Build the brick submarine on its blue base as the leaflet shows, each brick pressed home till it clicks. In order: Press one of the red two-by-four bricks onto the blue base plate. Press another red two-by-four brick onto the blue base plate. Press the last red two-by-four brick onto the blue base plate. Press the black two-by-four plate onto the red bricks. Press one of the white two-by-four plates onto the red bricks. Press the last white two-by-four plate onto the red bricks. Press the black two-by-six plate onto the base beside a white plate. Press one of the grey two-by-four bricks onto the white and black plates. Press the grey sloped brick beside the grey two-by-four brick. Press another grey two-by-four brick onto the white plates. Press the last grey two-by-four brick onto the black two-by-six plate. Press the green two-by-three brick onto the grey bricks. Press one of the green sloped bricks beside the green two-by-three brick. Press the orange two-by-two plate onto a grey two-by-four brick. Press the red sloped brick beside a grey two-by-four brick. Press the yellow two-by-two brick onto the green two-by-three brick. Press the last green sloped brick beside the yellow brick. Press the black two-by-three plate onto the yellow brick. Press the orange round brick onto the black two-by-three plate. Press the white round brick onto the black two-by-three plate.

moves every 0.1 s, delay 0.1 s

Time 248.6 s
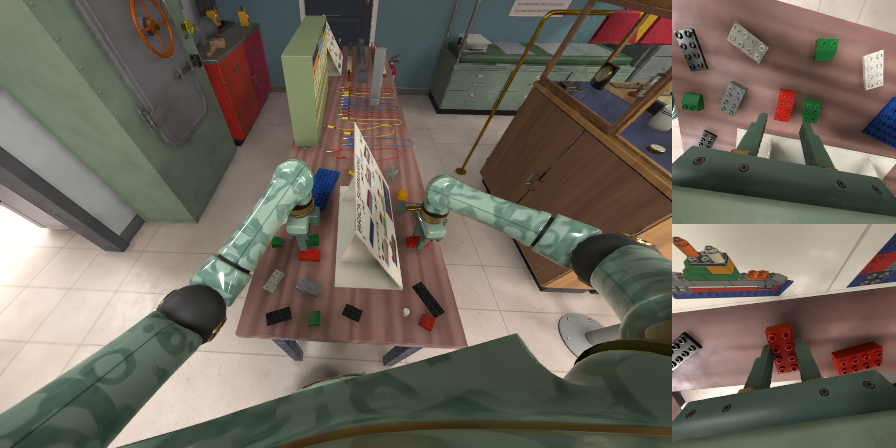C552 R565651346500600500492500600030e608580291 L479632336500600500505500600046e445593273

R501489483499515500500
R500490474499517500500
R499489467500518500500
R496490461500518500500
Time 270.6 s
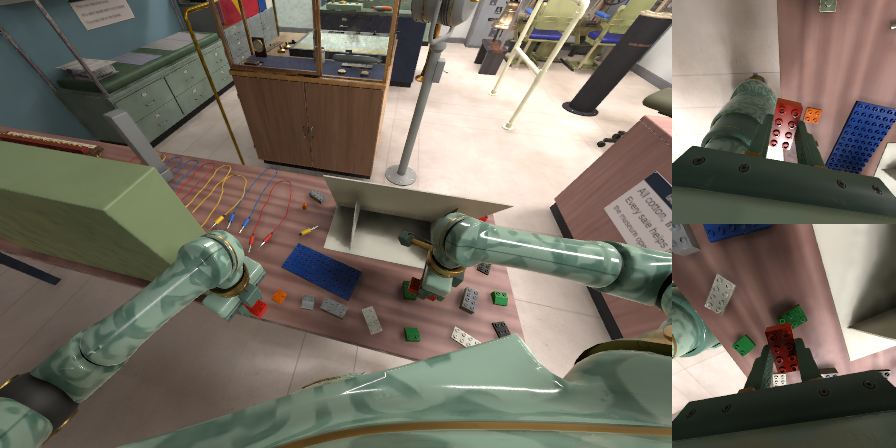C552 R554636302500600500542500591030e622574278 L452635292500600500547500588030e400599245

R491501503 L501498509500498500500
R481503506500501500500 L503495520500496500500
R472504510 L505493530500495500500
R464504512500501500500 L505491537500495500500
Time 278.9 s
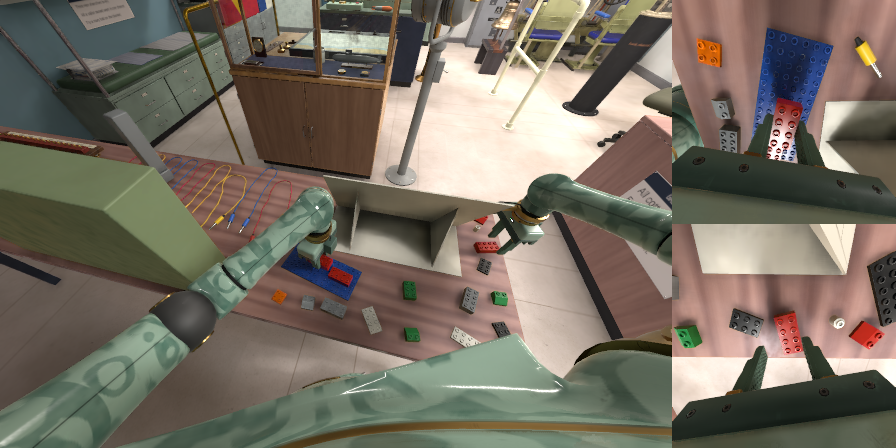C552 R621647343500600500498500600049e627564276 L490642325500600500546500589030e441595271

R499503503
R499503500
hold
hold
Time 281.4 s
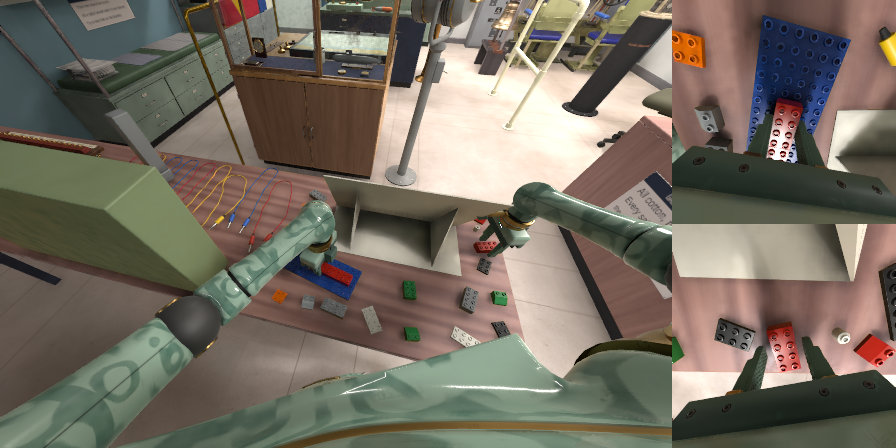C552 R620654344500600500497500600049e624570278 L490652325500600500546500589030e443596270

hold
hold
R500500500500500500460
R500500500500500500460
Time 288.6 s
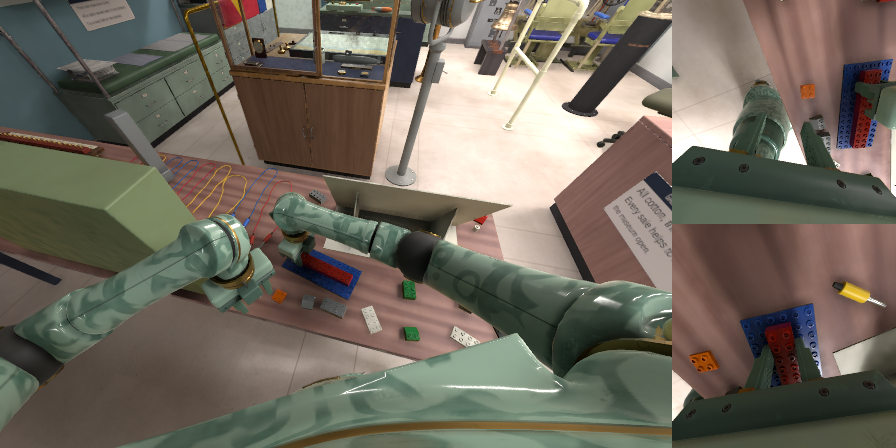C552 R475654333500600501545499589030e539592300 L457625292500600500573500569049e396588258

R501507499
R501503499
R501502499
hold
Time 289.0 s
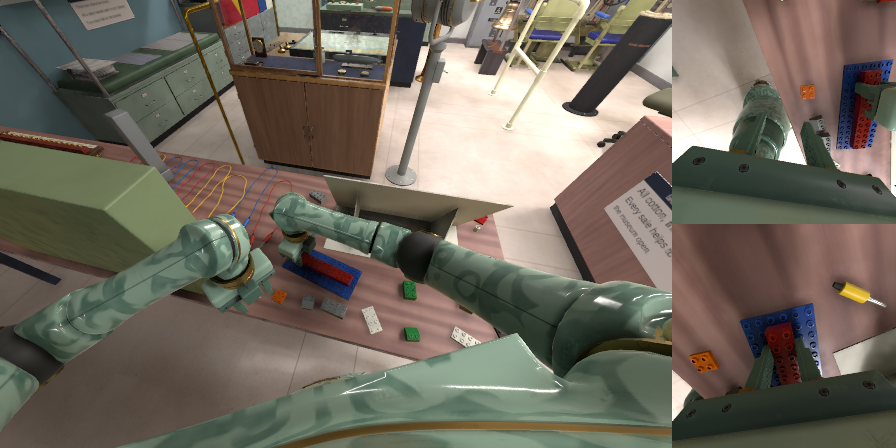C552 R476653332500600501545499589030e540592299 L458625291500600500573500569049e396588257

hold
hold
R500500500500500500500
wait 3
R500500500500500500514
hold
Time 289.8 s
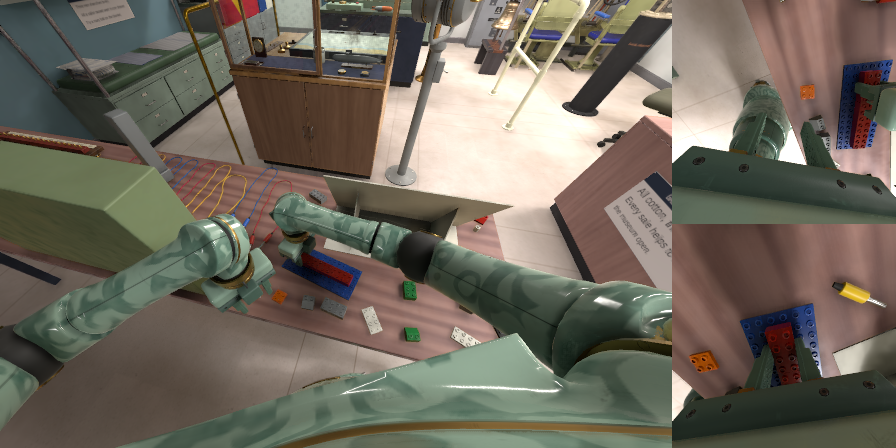C552 R476654332500600501545499589039e540592299 L458625291500600500573500569049e396588257

hold
hold
R500499499
R501492499
R502483499
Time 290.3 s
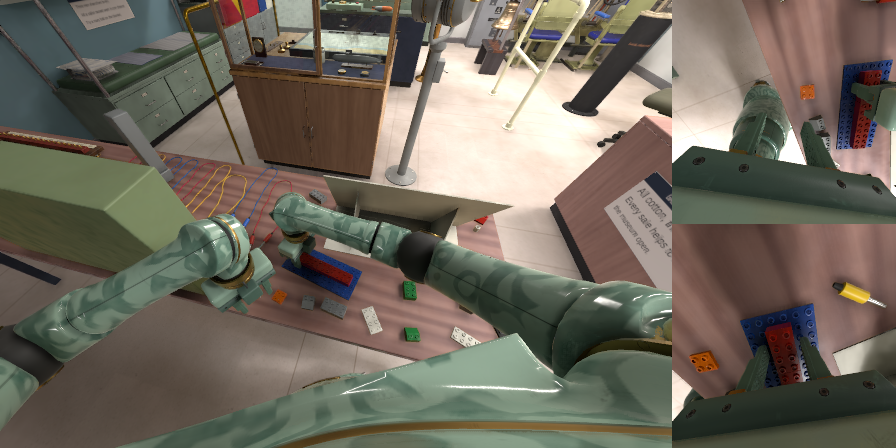C552 R476653332500600501545499589044e540592299 L458625291500600500573500569049e396588257

R514481494499498500500
R530484488499496500537
R543489483500494500500
R550492480500494500500
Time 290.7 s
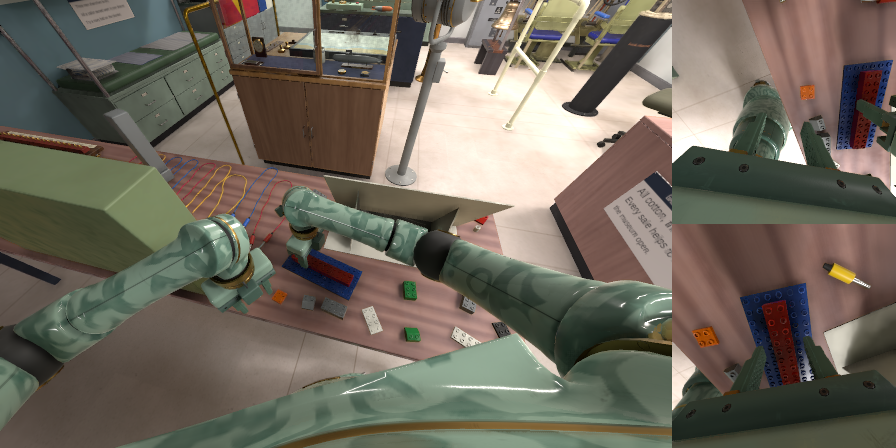C552 R484646328500600500541500591068e548593301 L458625291500600500573500569049e396588257

R552495478499494499500
R552496478499494499500 L500500499500501500500
R552497478499494499500 L508502499500503500500
R553498478499493499500 L518505499500506500500
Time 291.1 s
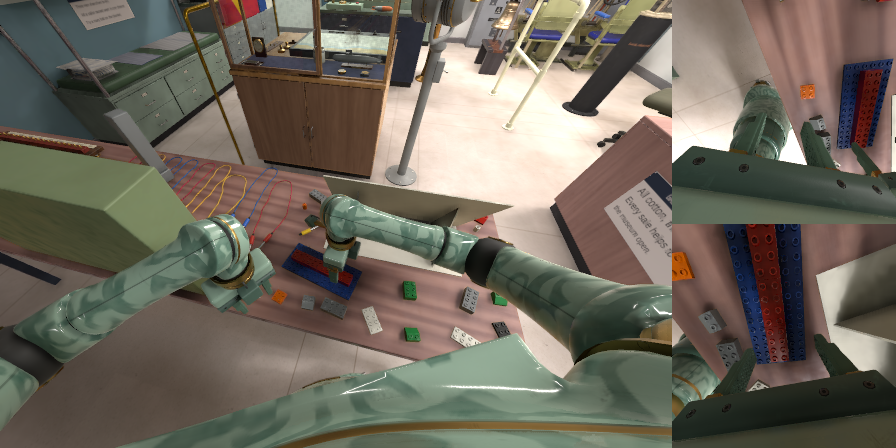C552 R509643319500600501531499595081e578595297 L459625291500600500574500567049e397588258

R553499479499493500500 L530507499500508500500
R553499479499494500500 L539509498500508500500
R553500478500494499500e551488474 L547509498501508500500e539514515
R553500478500494499500e549484471 L551509497500507500500e545514513
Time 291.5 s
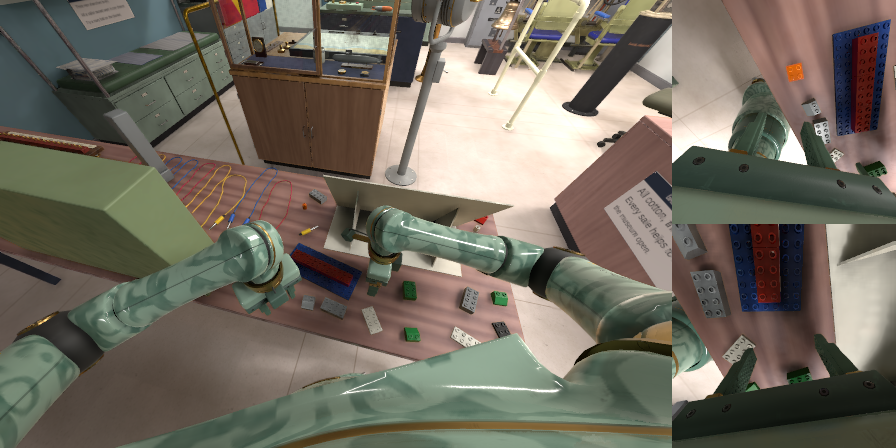C552 R529643311500600501523499597081e595592291 L472629291500600500581501559049e405591262

R553500478499494499500 L553509497500507499500
R552500479499494500500 L553509497500508499500
R552501479500494500500 L553511497501508499500e550510504
R551501479500494500500 L553512497501508500500e551511498
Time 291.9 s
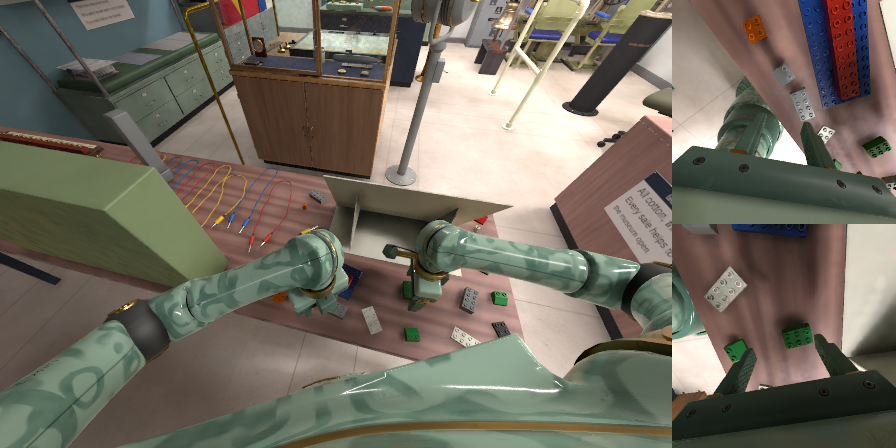C552 R555643301500600501513499599081e622577275 L498634290500600499588500548049e431597268

R551501478500494499500 L552514497500508500500e551510494
R551502479500494499500 L550517497500508499500
R551502479499494500500 L541520498501507499500
R551502479499494500500 L530521498501507499500
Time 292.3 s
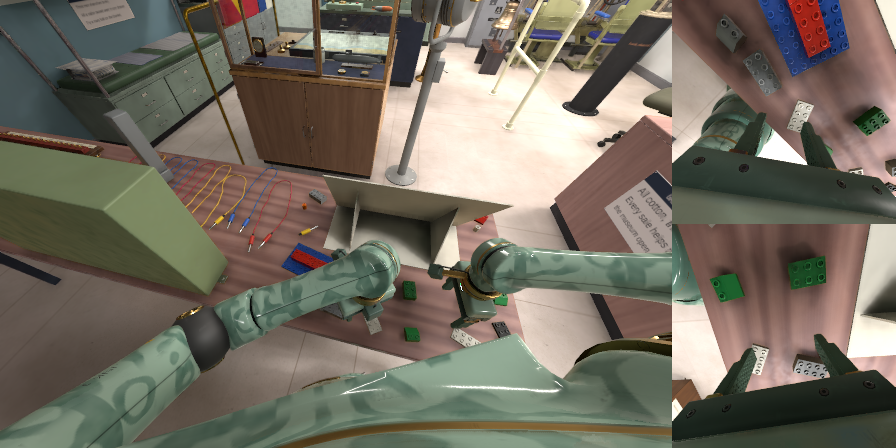C552 R577643292500600500504500600081e634551267 L519641289499600499593501538049e452600266

R551503479500494500500 L518518499501506499500
R550504480500494500500 L509513499501505499500
R543505482500494500500 L503509500500503499500
R535505485500494500500 L500506500
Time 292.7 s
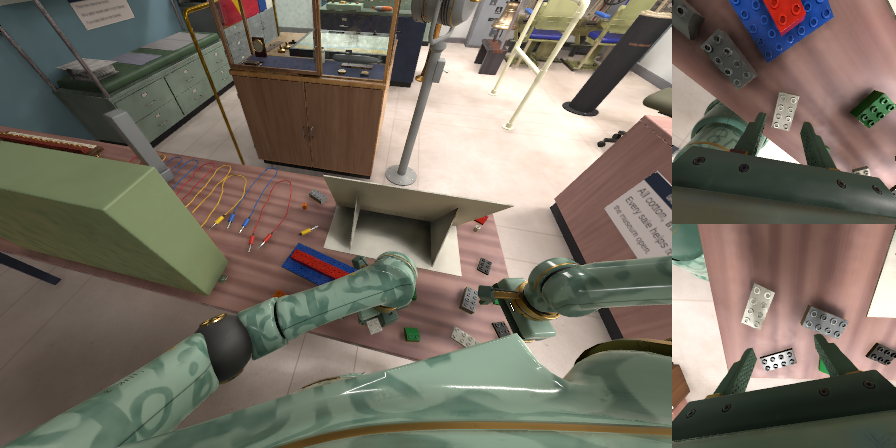C552 R599645283500600501494499600081e634530266 L524647289500600500595500531049e457600264

R524504489500495500500 L499503500
R515504493499497500500
R507504497 L500500499
R502504499500500500500
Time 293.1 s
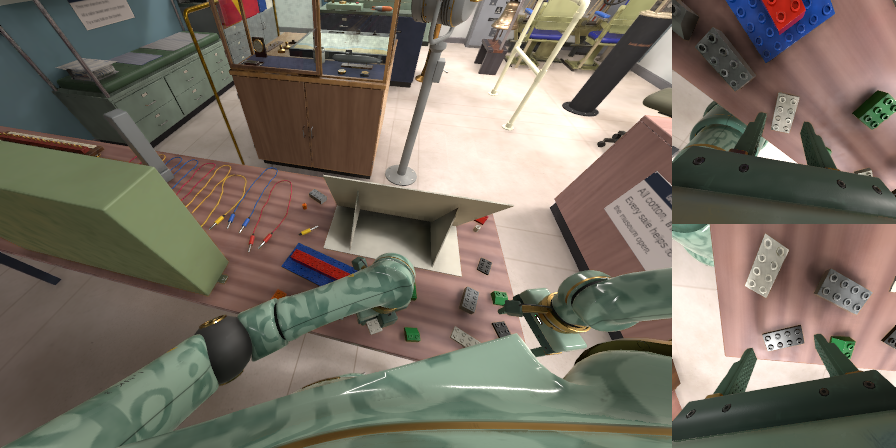C552 R606647280500600500489500599081e634527267 L524648289500600500595500530049e457600263

R500503500 L500500500
hold
hold
hold
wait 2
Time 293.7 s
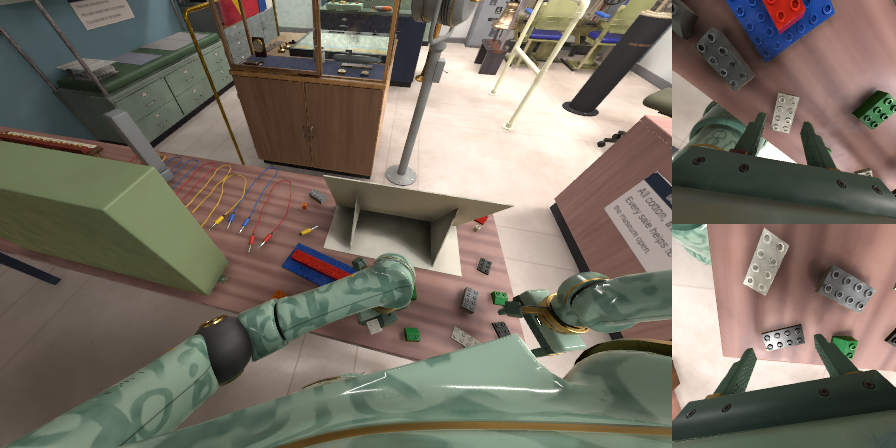C552 R606648280500600500489500599081e634528266 L524648289500600500595500531049e457600263

R499506499500499500500 L499506500
R499513499 L499512501
R499515499 L500514501
R500514500 L500513500
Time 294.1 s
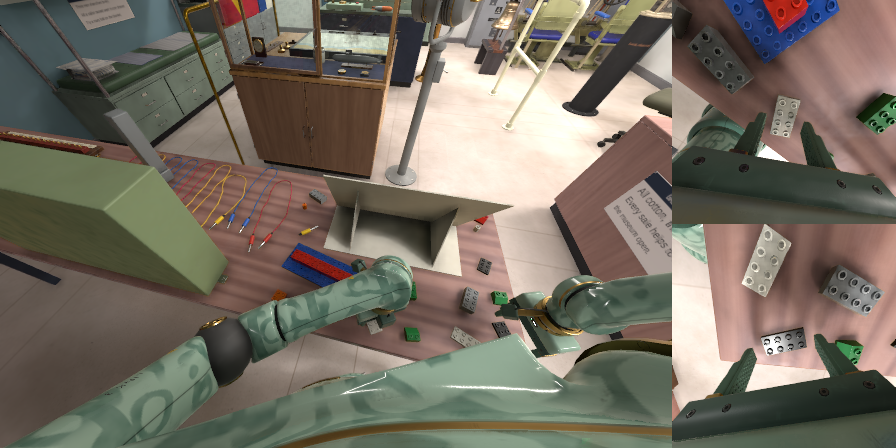C552 R606653280500600500488500599081e635533266 L524652289500600500595500531049e457601262

R500511500 L499510500
R500507500 L499507500
R500504500
hold
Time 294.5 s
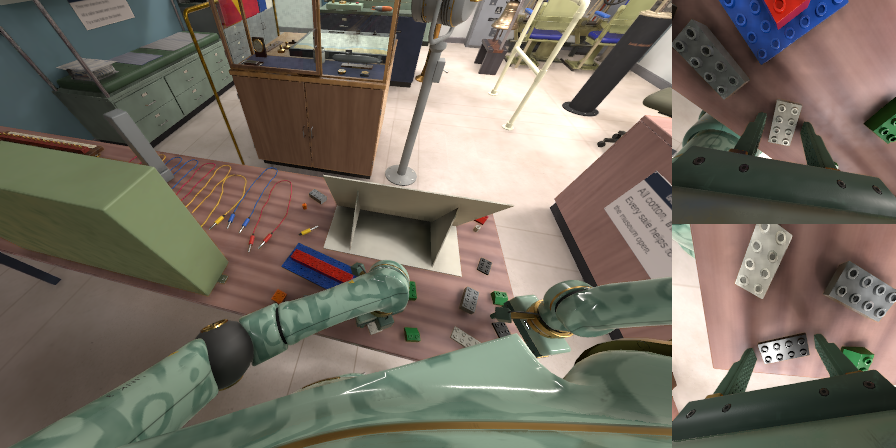C552 R606656280500600500488500599081e635536266 L524655289500600500595500531049e457602262

hold
R500500499500500500460 L500500500500500500460
R500500499500500500460 L500500500500500500460
R500500500501500500460 L500499499500500500469
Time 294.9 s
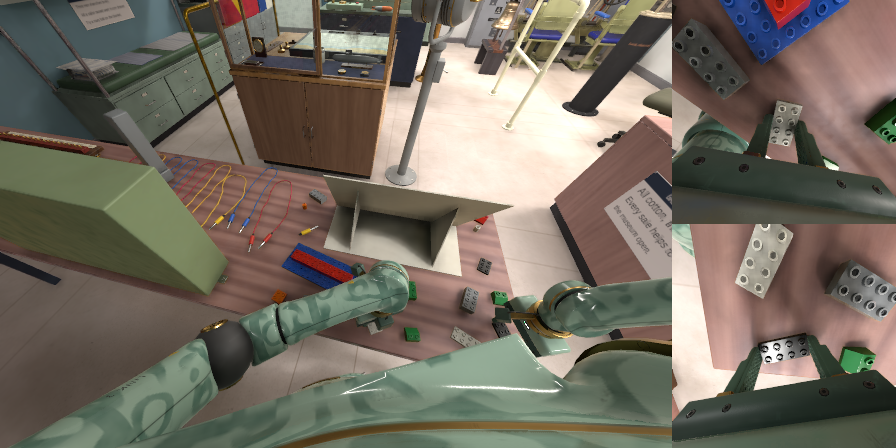C552 R606656280500600500488500599062e635537266 L524656290500600500595500531031e457602262

R500500501501500500490
R500500500500500500490 L500500500
R500500500500500500490
hold
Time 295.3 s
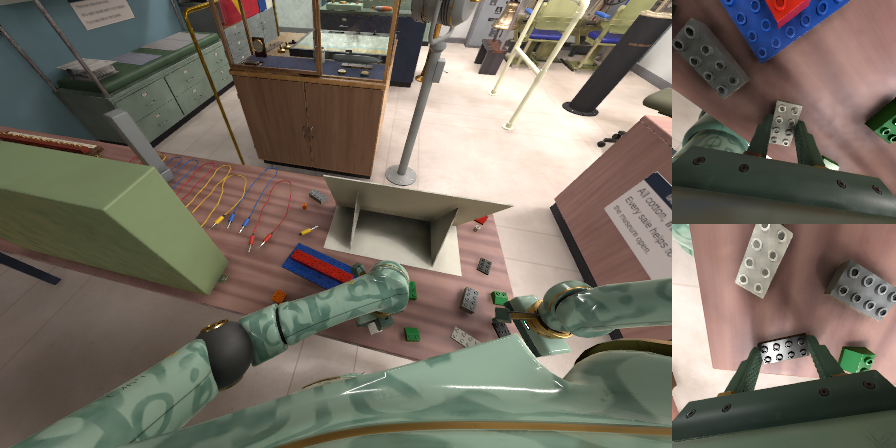C552 R606656280500600500488500599062e635537266 L524656289500600500595500531031e457602262

hold
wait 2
R499495500 L500495500
R498490501 L499490500500499500500
R491485504500502500500 L494482499500493500500
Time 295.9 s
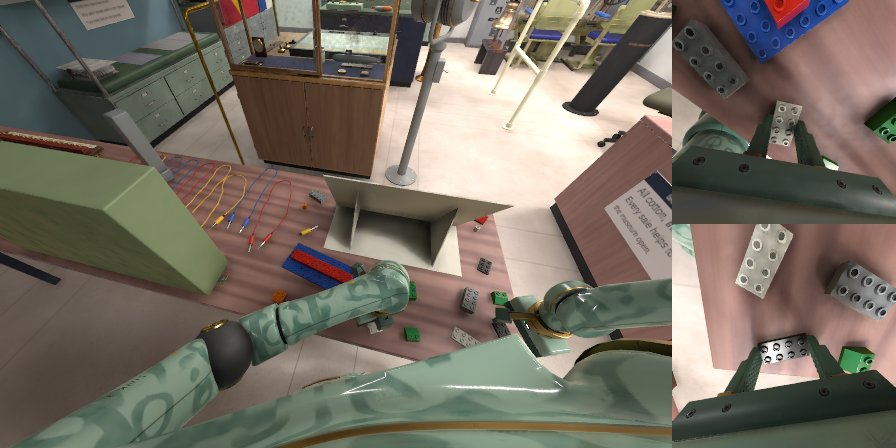C552 R606655280500600500488500599062e635534266 L524654290500600500595500531031e457601262

R481481507500505500500 L486476498500486500500
R470480512500506500500 L474471497500483500500
R459481517500506500500 L463469497500483501500
R452485519500506500500 L456472496500483501500
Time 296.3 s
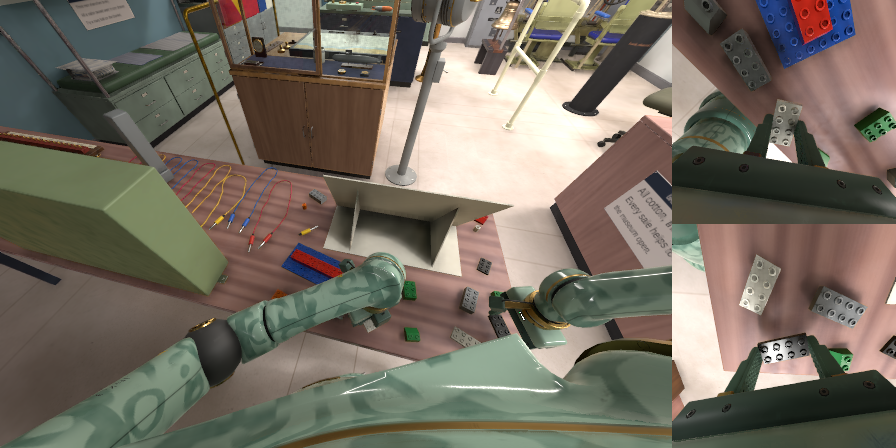C552 R596647284500600500495500600062e635535267 L516643288501600501587499549031e447602263

R450489520500505501500 L452476495499482501500e451487514
R450491520500505501500 L450479495499482501500e446481515
R450493520500506500500 L448482495499483501500e447481508
R451495521500506499500e479563514 L447484495498483501500e448483500
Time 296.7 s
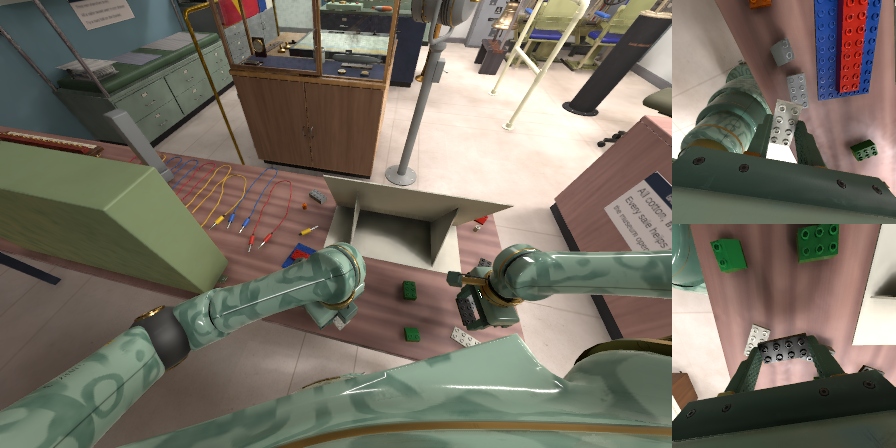C552 R577643292500600500502500600062e634550267 L498634287501600501573499568031e430598267

R450496521501506499500 L447485494499482501500e448483494
R450497521501505500500 L447487494499482501500e449484488
R450498520500505500500 L446489495499483500500
R450498520500506500500 L446490494499483500500
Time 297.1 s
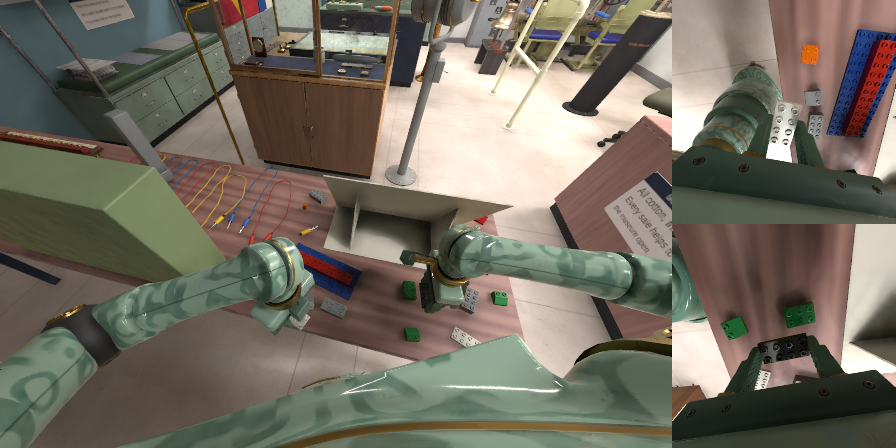C552 R555641300500600500511500599062e622576275 L475627284500600501553499585031e408591264

R449499521501506500500 L446491494499482501500
R450500521501506500500 L446492494500482501500e458483465
R450500520500506500500 L446492494500483501500e461484459
R449500520500506500500 L445493494499483500500e465481458
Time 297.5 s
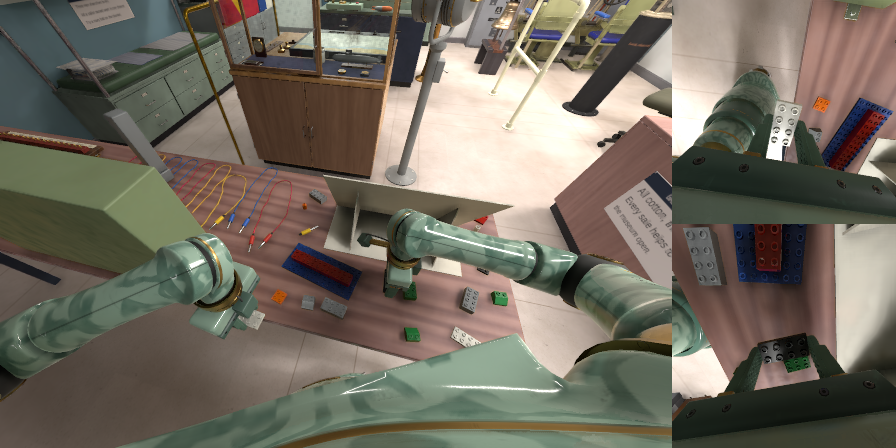C552 R533641309500600500520500598062e602590288 L452624282500600500530500596031e388584251

R450501520501505500500 L446494495499483500500
R450502520501505501500 L446495495500483501500
R450502520500506501500 L447496494500483501500
R450503520500506501500e448503509 L447496494500483500500e482474457
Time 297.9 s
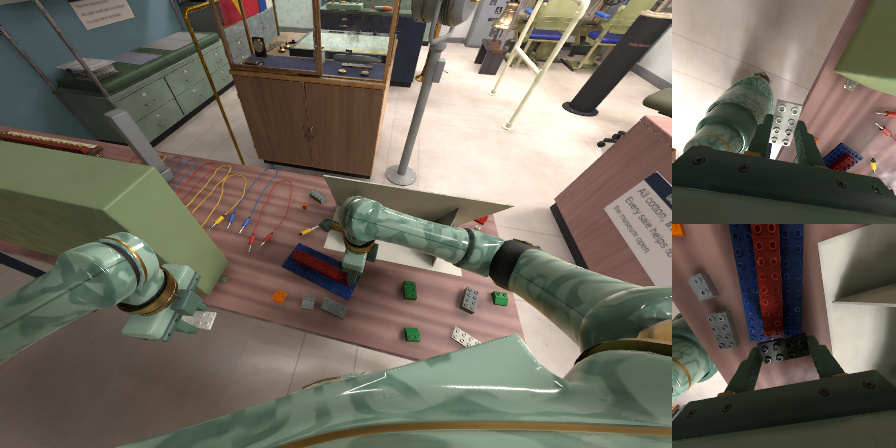C552 R508642319501600500529500596062e573594299 L426621279500600500501500600031e372571227

R450504520501506501500 L446497494500483500500e486473460
R451505520501506501500 L446499494500483501500
R452506520501506501500 L448500495500482501500
R459507517501506501500 L455501496500482501500
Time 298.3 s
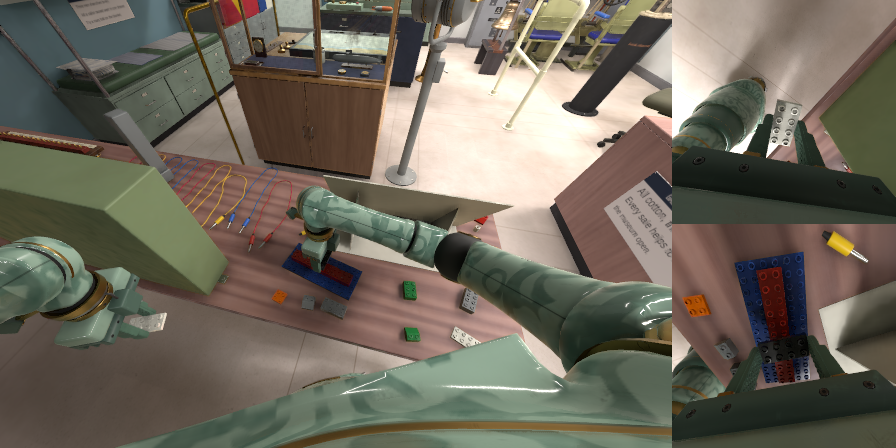C552 R486644328501600499538500593062e549592301 L402620276500600500475500597031e366558212

R468507514501506501500 L464502496501483501500
R479506510501505501500 L476502497501487500500
R488505506501503501500 L486502498500491500500
R495505503 L494501499500495501500
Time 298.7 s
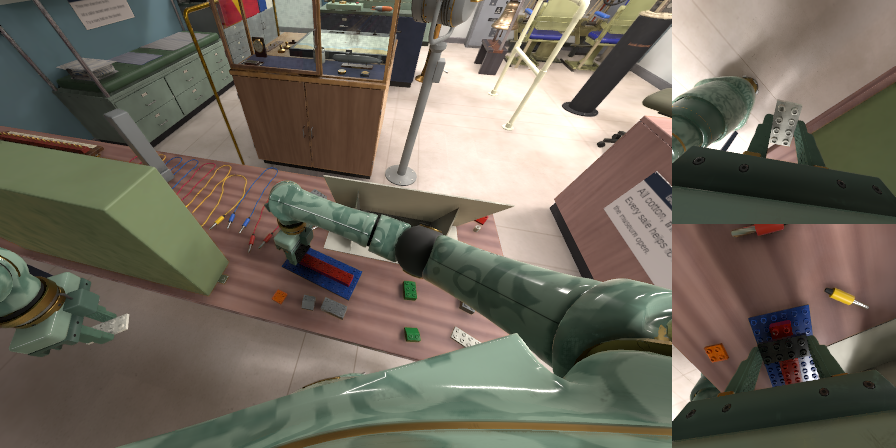C552 R473646333501600500545500589062e537589301 L388621275500600500454500589031e365551207

R499504501
R501503500 L501500499500500500500
hold
L500500500
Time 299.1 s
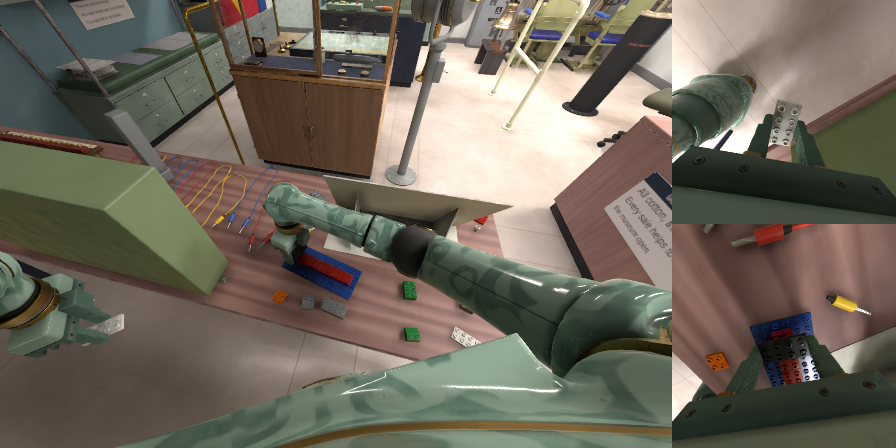C552 R472648334500600501545500589062e536589300 L387622275500600500451500587031e365551207

hold
hold
hold
R500501499499500500500
R500503499
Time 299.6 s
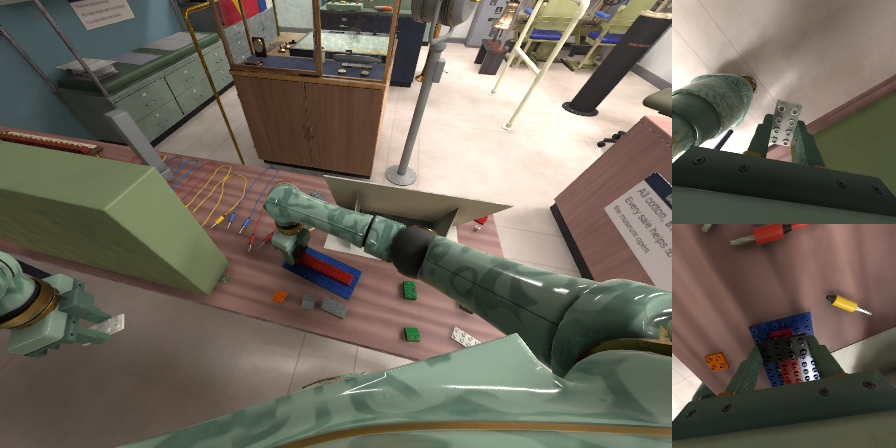C552 R472648334500600500545500589062e536589300 L387622275500600500451500587031e365551207

R499504500
R500504500
R500504500
R501506500
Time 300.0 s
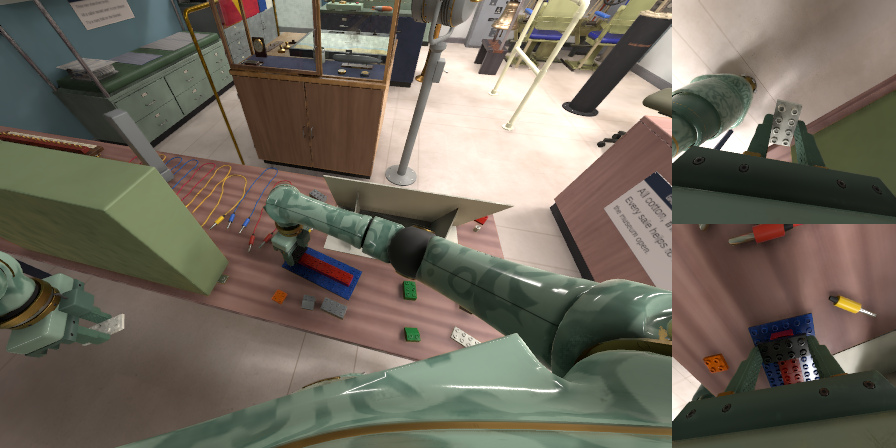C552 R472650334500600500545500589062e536589300 L387622275500600500451500587031e365551207

R501508500
R501509500
hold
hold
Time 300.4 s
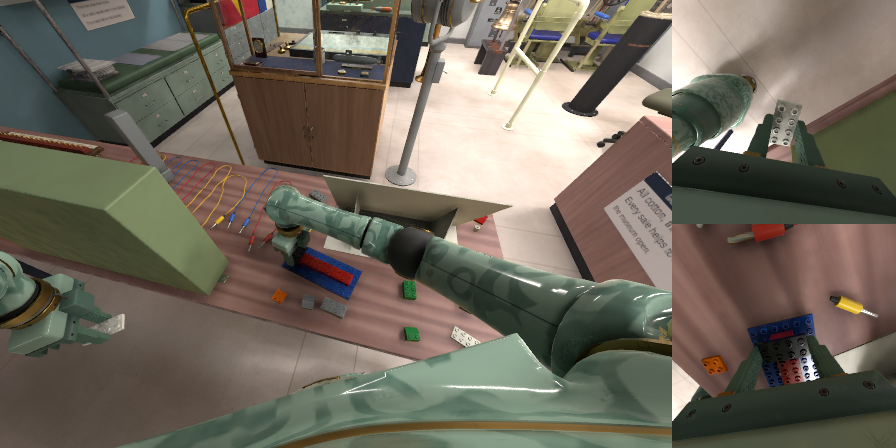C552 R472651334500600500545500589063e535589300 L387622275500600500451500587031e365551208

R501505500
R501502500
hold
hold
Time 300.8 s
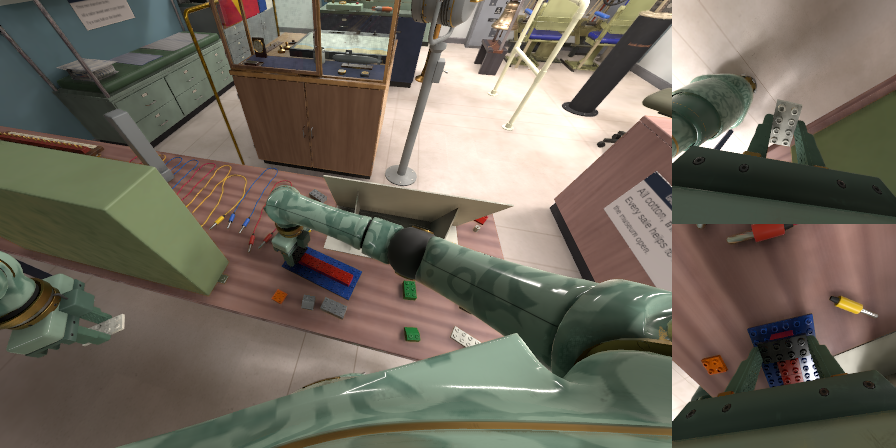C552 R472650334500600500545500589062e535589300 L387622275500600500451500587031e365551207

hold
hold
R500500500
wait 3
R500500500500500500514
hold
hold
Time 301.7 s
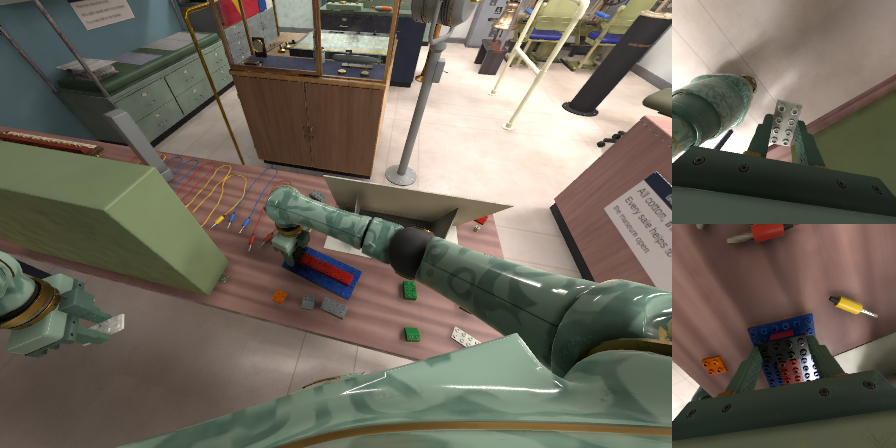C552 R472650334500600500545500589068e535589300 L387622275500600500451500587031e365551207

hold
R501497499 L504500500500503500500
R501492499 L512501501500510500500
R505487499 L521503502500515500500
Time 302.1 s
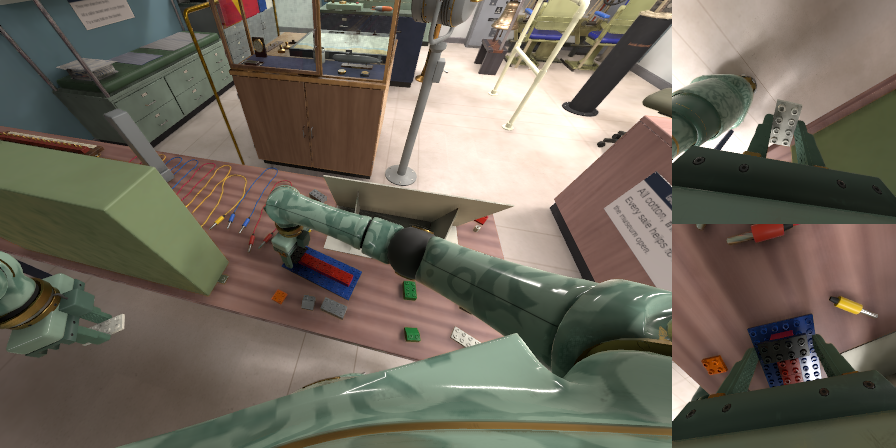C552 R472650334500600500545500589076e536589300 L389622275500600500455500589031e366552208

R514484497500499500500 L531504503500517500500
R526485495500499500473 L539504504500518499500
R537488493 L543503505500518500500
R544492491 L545504506500518500500
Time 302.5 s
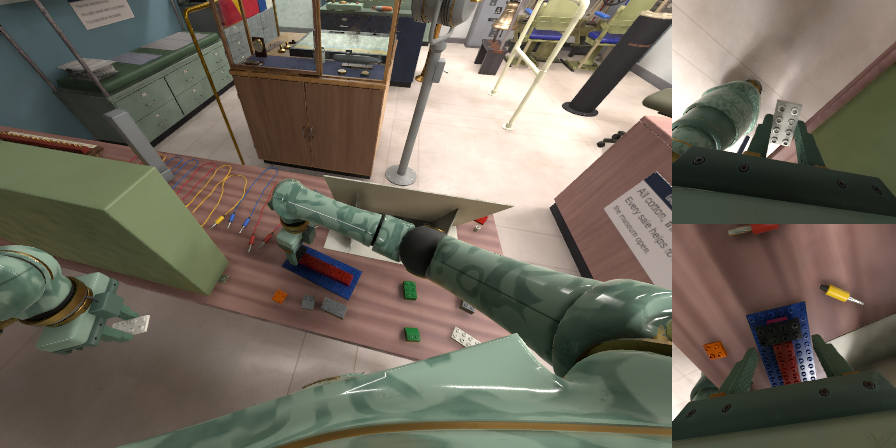C552 R480643332500600500545500589050e548592302 L403624276500600500480500598031e368563215

R546495490499499500500 L546506505500517500500
R547498490 L543509504500517500500
R547500490500499499500 L534512504500518499500
R547502490 L524513503500517499500
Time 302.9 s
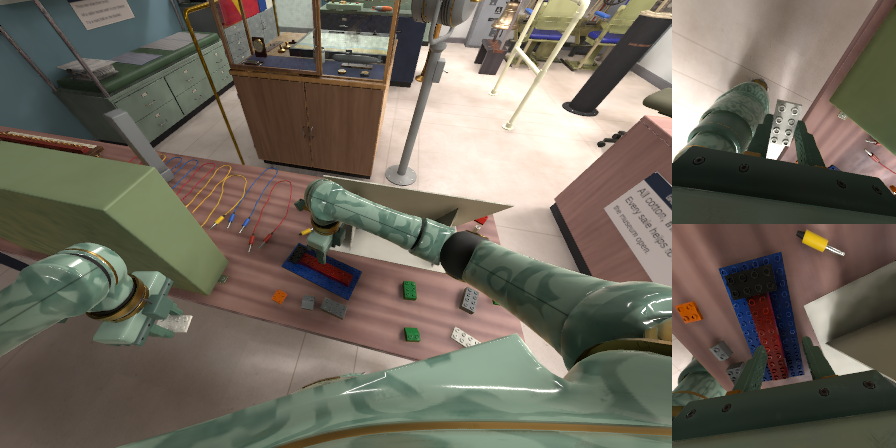C552 R500641329500600500544500590049e569594300 L421627279500600500506500600031e374576226

R547504490 L513511501500513500500
R544506491499499500500 L506508499500508500500
R537507493 L502504499500504500500
R526507495e522502487
